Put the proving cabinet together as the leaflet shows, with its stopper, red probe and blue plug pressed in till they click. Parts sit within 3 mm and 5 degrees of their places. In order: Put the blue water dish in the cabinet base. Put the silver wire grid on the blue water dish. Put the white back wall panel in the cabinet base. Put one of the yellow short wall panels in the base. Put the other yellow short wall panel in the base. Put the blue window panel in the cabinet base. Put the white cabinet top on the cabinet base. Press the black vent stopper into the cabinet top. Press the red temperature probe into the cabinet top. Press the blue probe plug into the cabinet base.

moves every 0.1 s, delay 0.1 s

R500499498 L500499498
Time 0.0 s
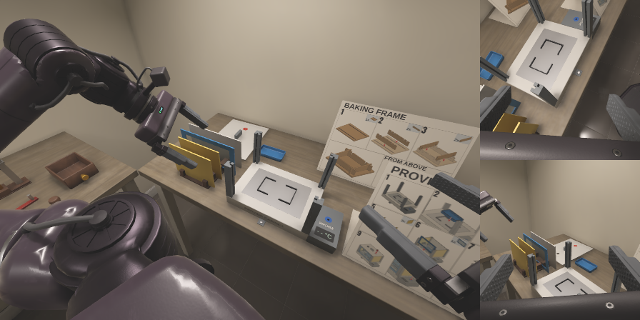C542 R551551289465507594593491535110e585615202 L477573344567573511488525404110e392555279 E550541

R500497498 L500497498
R500492498e499493500 L500491498e500492501
R500485498e498485499 L500484499e500484500
R499478498e500479500 L499478498e500478501
R499473498e505474503 L499474498e500477502
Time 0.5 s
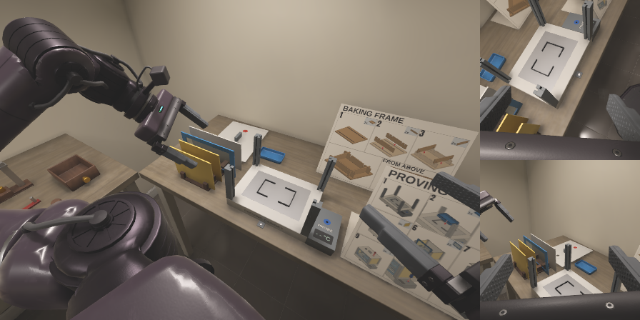C542 R551551289465507593593491535110e585614202 L477572344567573511488525404110e392555279 E550541

R500474498e504475503 L500474498e500477502
R500478498e501479501 L500477498e500478501
R500479498e500480500 L500478498e500479501
R500478498e500479500 L500478498e500479501
R500479498e499480500 L500479498e500479500
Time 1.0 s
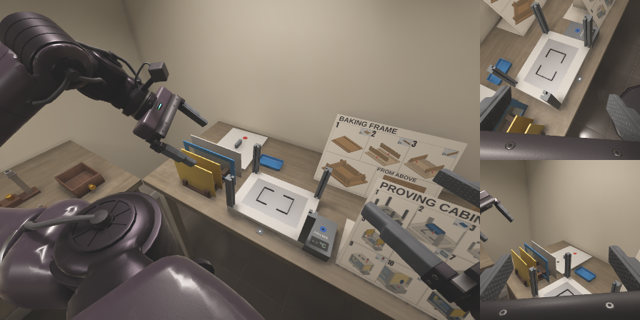C542 R551550289465507593593491535110e587613203 L477571344567573511488525404110e392554279 E550541

R500480498e498481500 L500480498e500480500
R500480498e498481499 L500480498e500480500
R500483498e495484496 L500483498e500481499
R500491498e494491496 L500490499e500487499
hold
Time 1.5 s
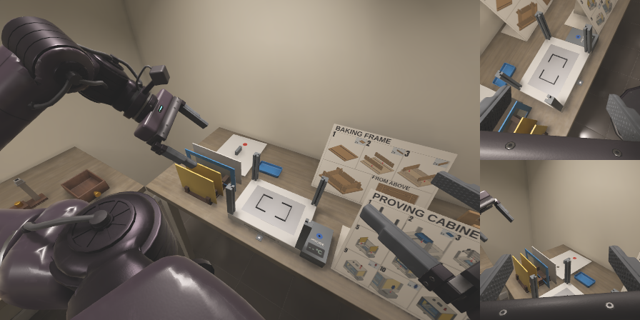C542 R551552289465507593593491535110e585615202 L477573344567573511488525404110e392555279 E550541

R499499498
hold
L500499498
R500499498
R505503497500500500489e499503491 L504502500
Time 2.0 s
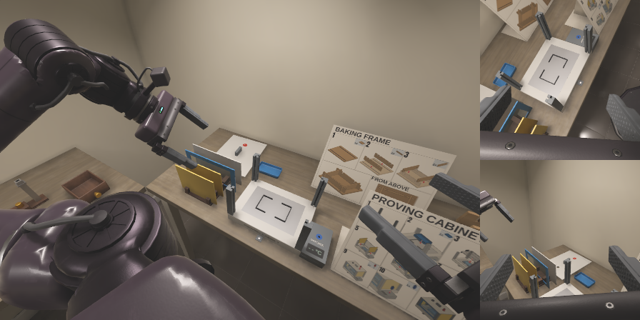C542 R550551289465507593593491535110e585615202 L477573344567573511488525404110e392555279 E550541

R513511496e498506475 L511508504500501501500
R523520496500500500467e498508457 L520516508500502503495
R533528496e493509450 L529523513500503504500
R539533496501500500466 L534527516500503504491
R540534496 L535529518500503505500
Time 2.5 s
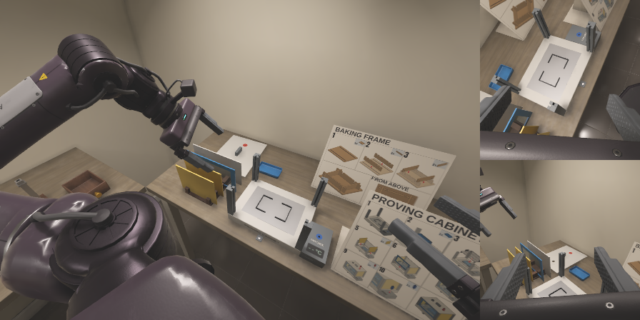C542 R564564288465507593593491535063e581619182 L489583350564577508483524404110e394552293 E550541

R539534496500500500471 L535529518500503505487
R538534495 L534528517500504504500
R533529495500500500483 L534528517500504504497
R524521496 L535528517500503504500
R514512497 L535528517500503504496
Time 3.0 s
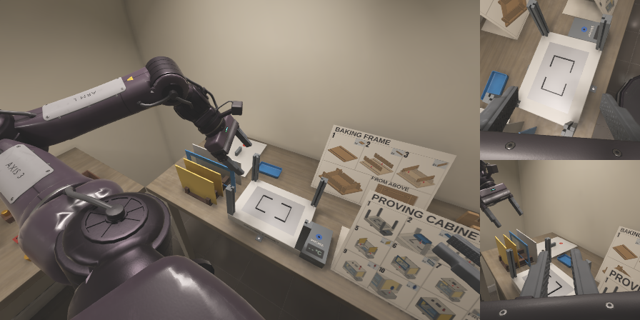C542 R584581286465507593593491536024e575620172 L510601361557582502473520406090e406550318 E550541

R505504498 L535528517500504505500
R501500498 L534528517500504505497
L534528517500503504500
L528523514500502503500
L521516509500502502500
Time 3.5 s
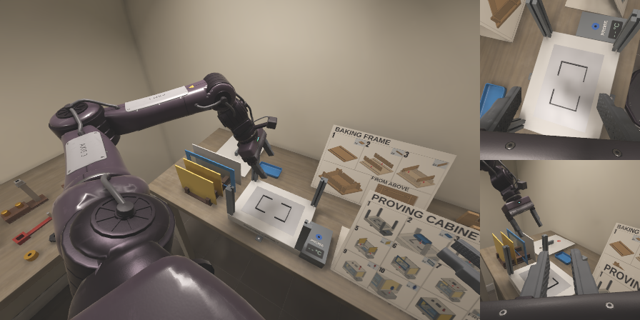C542 R584582286465507593593491535024e575620171 L528616370550586497466517407087e425558337 E550541

L512509505500502502500
L504503501
L500499499500500500497
L499498498500499499497
hold
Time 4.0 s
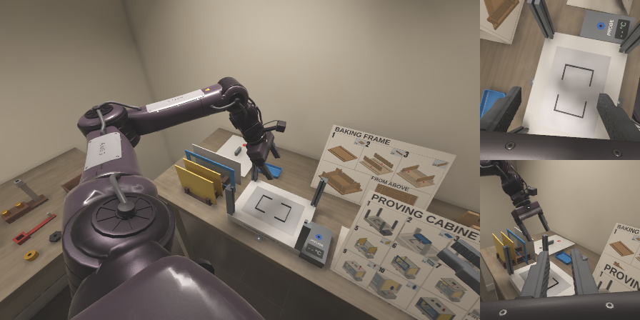C542 R584582286465507593593491535024e575620171 L530618371550587496465516408087e429560340 E550541

hold
L500499498500500500497
hold
L500499498
hold
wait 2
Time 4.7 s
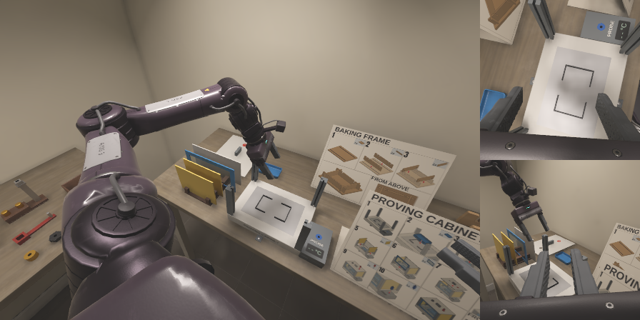C542 R584582286465507593593491536024e575620171 L530618371550587496465516408084e429560340 E550541

hold
R500499497 L500498497
hold
R499499497
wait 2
E498501
E483506
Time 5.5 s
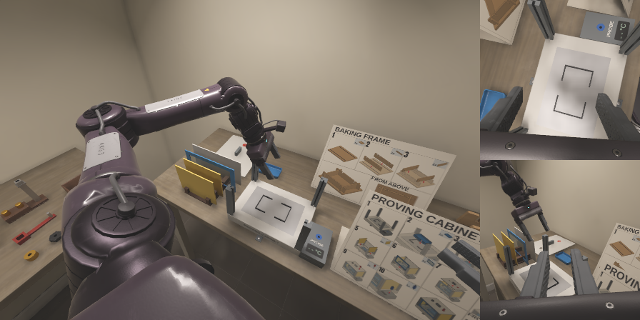C542 R584581285465507593593491536024e575620171 L530617371550587496465516408084e429560340 E550541

E456515
E422526
E391537
E371544
E365546
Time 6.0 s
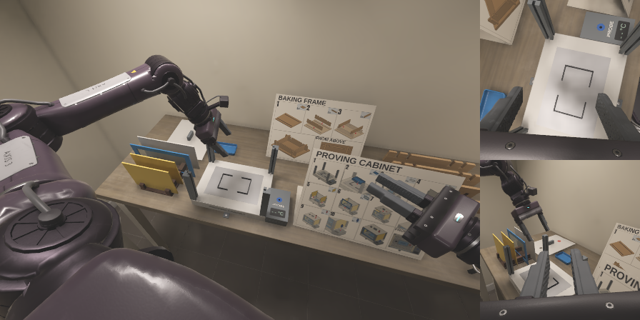C550 R553578317430507571570491571024e592617209 L469614372547587517507516401084e390557302 E525549

E373543
E394536
E428525
hold
hold
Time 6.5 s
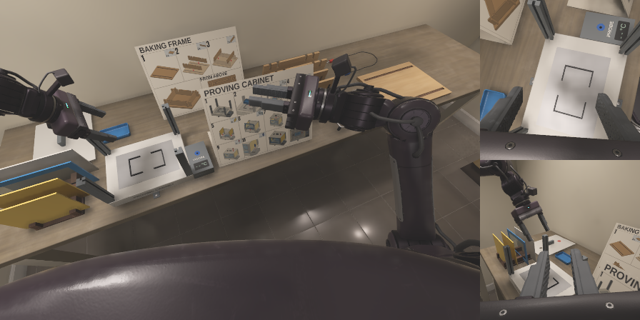C560 R502575335404507526525491596024e591614261 L401611340532587538555516418084e368554240 E495560

hold
hold
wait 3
B502502501
B510507503
B520515505
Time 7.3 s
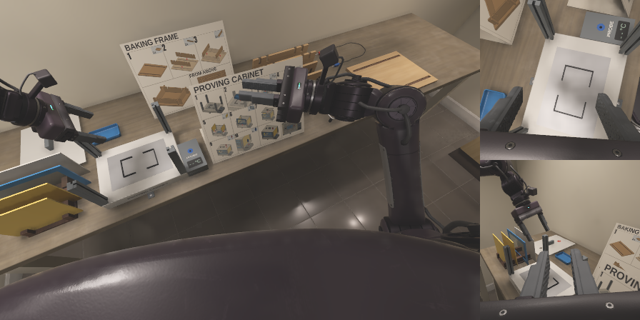C561 R500575335403507524523491597024e589614264 L399611339531587539557516419084e367554239 E494560

B530522508
B537528510
B543532511
B545534512
B545534512
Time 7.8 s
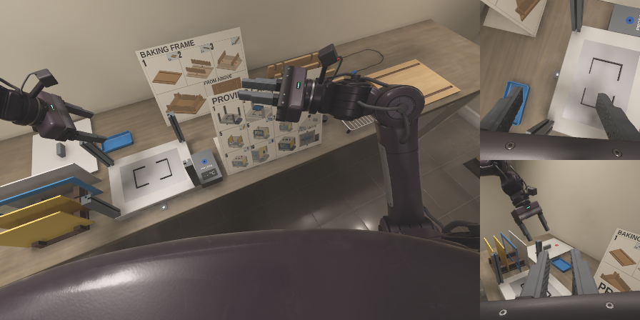C561 R501575335403507524523491597024e588614266 L399611339531587539557516419084e366554240 E494560

B542531512
B536527510
L503497497500500501500 B529522508
B520515505
B510507503
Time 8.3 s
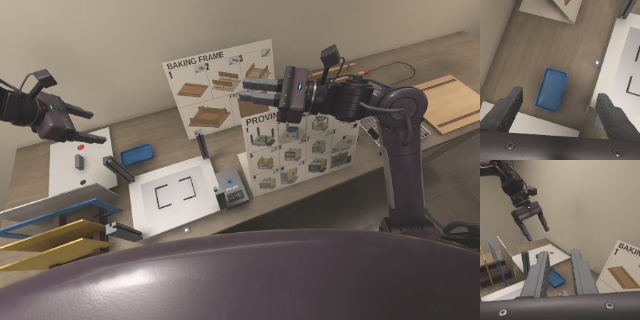C561 R501575334403507524523491597024e591614262 L400611338531587539557516419084e369553237 E494560

hold
hold
hold
hold
hold
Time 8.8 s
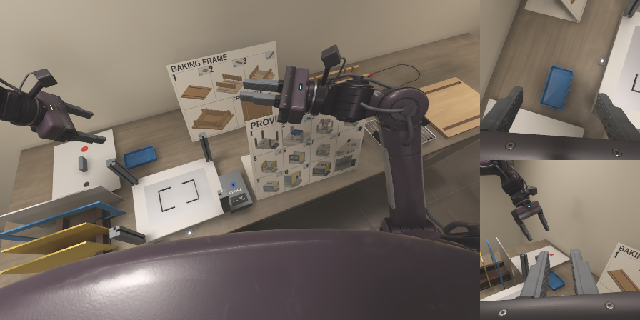C561 R501575335403507524523491597024e589614263 L399610339530587539557517419084e367554239 E494560

L499502501
hold
hold
hold
L500507502498503501500
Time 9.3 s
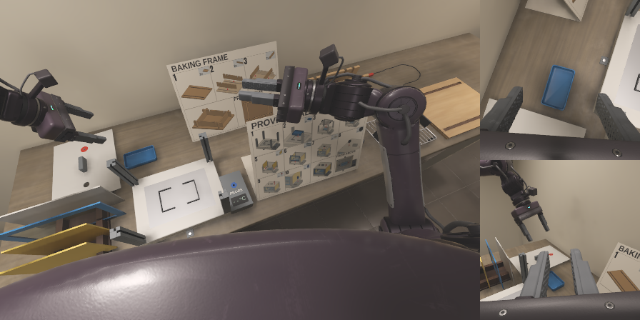C561 R501575335403507524523491597024e590614262 L400611338531587539557516419084e368553238 E494560

L497518508495505502500
L494531514492508502500
L493540516490510502500
L494547513491509502500e513508542
L496548509493507502500e513502536
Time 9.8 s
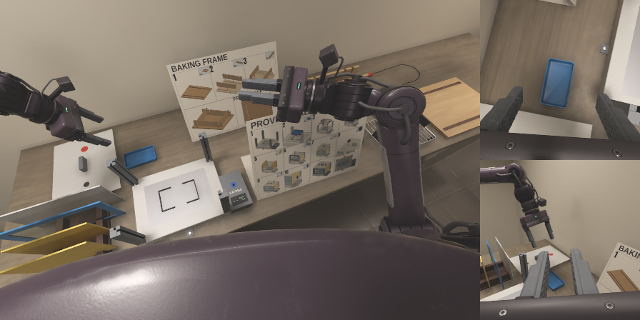C561 R501575335403507524523491597024e590614262 L397627344533592523545506411084e373559256 E494560

L498548506496505502500
L501549504497503502500
L505547504498502501500
L508541505
L508532504
